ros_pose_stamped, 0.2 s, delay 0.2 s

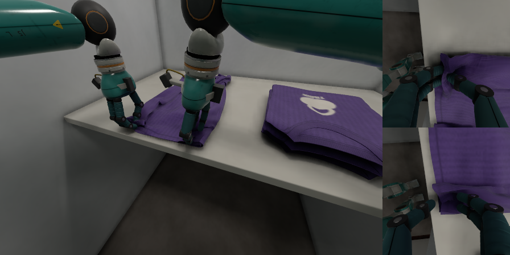R 437 52 39, 8 9 -99, 98 -21 6, 38, tips 0 -28 146, 12 27 147, -12 27 147. L 477 244 18, -3 -7 -100, 98 -20 -1, 4, tips 0 9 143, 12 -11 146, -12 -13 146. Base. Head 10 38. Camera 193 15 246, 78 14 -62, 17 -99 0
right_pose: {position: {x: 0.4374, y: 0.0524, z: 0.0390}, orientation: {x: -0.775, y: -0.628, z: -0.061, w: 0.011}}
right_gripper: {position: 0.0382}
right_thumb: {thumb_x: 0.0000, thumb_y: -0.0283, thumb_z: 0.1455}
right_index: {index_x: 0.0115, index_y: 0.0270, index_z: 0.1470}
right_middle: {middle_x: -0.0115, middle_y: 0.0270, middle_z: 0.1467}
left_pose: {position: {x: 0.4774, y: 0.2444, z: 0.0176}, orientation: {x: 0.773, y: 0.634, z: -0.033, w: 0.019}}
left_gripper: {position: 0.0039}
left_thumb: {thumb_x: 0.0000, thumb_y: 0.0091, thumb_z: 0.1432}
left_index: {index_x: 0.0115, index_y: -0.0112, index_z: 0.1458}
left_middle: {middle_x: -0.0115, middle_y: -0.0126, middle_z: 0.1461}
base: {forward: 0.0000, left: 0.0000, turn_left: 0.000}
head: {pan: 0.173, tilt: 0.665}

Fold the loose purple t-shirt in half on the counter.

right_pose: {position: {x: 0.4378, y: 0.0526, z: 0.0390}, orientation: {x: -0.775, y: -0.628, z: -0.061, w: 0.011}}
right_gripper: {position: 0.0383}
right_thumb: {thumb_x: 0.0000, thumb_y: -0.0280, thumb_z: 0.1455}
right_index: {index_x: 0.0115, index_y: 0.0263, index_z: 0.1469}
right_middle: {middle_x: -0.0115, middle_y: 0.0272, middle_z: 0.1467}
left_pose: {position: {x: 0.4772, y: 0.2448, z: 0.0162}, orientation: {x: 0.773, y: 0.634, z: -0.034, w: 0.019}}
left_gripper: {position: 0.0000}
left_thumb: {thumb_x: 0.0000, thumb_y: -0.0029, thumb_z: 0.1383}
left_index: {index_x: 0.0115, index_y: 0.0000, index_z: 0.1411}
left_middle: {middle_x: -0.0115, middle_y: -0.0004, middle_z: 0.1415}
base: {forward: 0.0002, left: -0.0001, turn_left: 0.000}
